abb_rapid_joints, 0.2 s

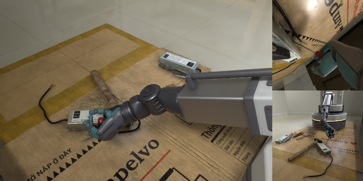R joints -10 62 127 74 -34 151, 731 222 111, 94 27 -19, -33 72 -61, 18, tips 12 18 121, 21 54 121, 4 49 119, -9 31 102, -25 51 106. Torso joints 10. Camera 325 434 655, 51 -53 -68, -72 -69 0
MoveAbsJ [-10.4,62.4,126.6,74.2,-34.2,150.6], vmax, fine, tool0;
g_MoveTo 18.1;
Set_thumb [12.4,18.0,121.5];
Set_index [20.6,53.6,120.7];
Set_middle [4.4,48.6,118.6];
Set_ring [-9.1,31.3,102.1];
Set_little [-24.7,50.8,106.0];
Set_torso [10.2];

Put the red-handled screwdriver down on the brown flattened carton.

MoveAbsJ [-10.4,62.4,126.8,74.2,-34.2,150.6], vmax, fine, tool0;
g_MoveTo 11.7;
Set_thumb [12.3,17.7,121.5];
Set_index [22.0,54.2,120.2];
Set_middle [5.4,32.6,106.3];
Set_ring [-8.4,24.9,92.7];
Set_little [-22.7,47.6,105.0];
